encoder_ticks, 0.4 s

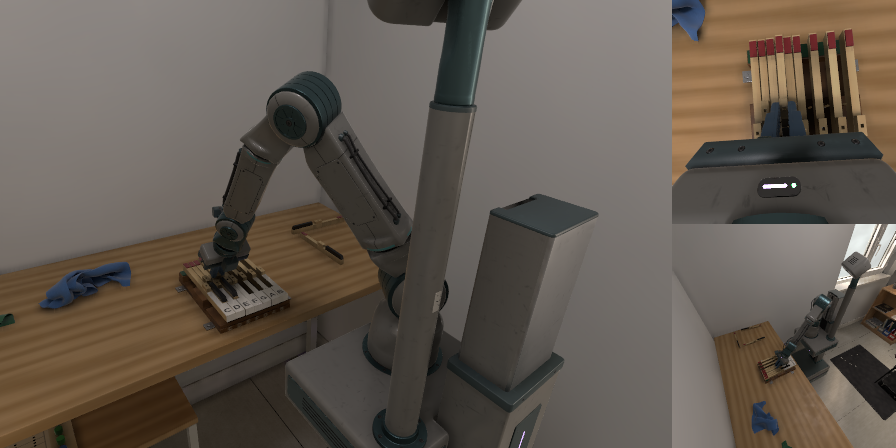R joints -58 29 -35 126 -12 1 44, 531 194 75, 54 0 -84, -1 -100 -1, 11. Torso joints 450. Base. Camera -376 561 649, 70 -58 -41, -62 -78 5
1385,2380,1654,3476,1916,2059,2547,11,450,0,0,2048

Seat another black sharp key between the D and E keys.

1387,2387,1657,3477,1918,2051,2548,0,450,0,0,2048
